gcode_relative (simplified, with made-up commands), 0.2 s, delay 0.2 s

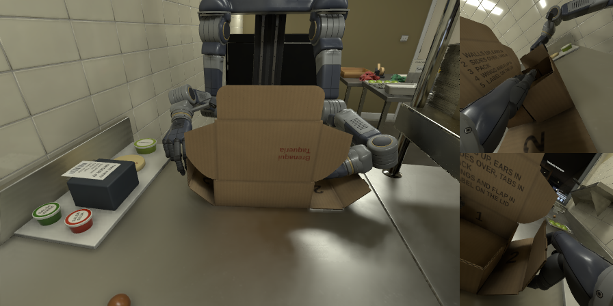R 562 -178 63, 31 22 -93, 94 7 33, 63, tips 14 8 124, 23 85 125, 6 86 125, -10 40 66, -21 39 59. L 531 115 10, 1 -52 -85, -27 82 -50, 28, tips 55 -104 75, 27 -141 100, 4 -153 102, -17 -145 98, -40 -124 83. Base. Camera 1102 37 404, -87 -16 -46, -18 98 0

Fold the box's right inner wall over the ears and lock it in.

T1 G91 G1 X-1.5 Y17.2 Z6.7 A-1.9 B-3.8 C3.6 S62.7
T1 M100 (index) 0.9 -0.5 0.1
T2 G91 G1 X0.0 Y0.0 Z0.0 A0.0 B0.0 C0.0 S30.0
T2 M100 (little) 0.0 0.2 -0.3
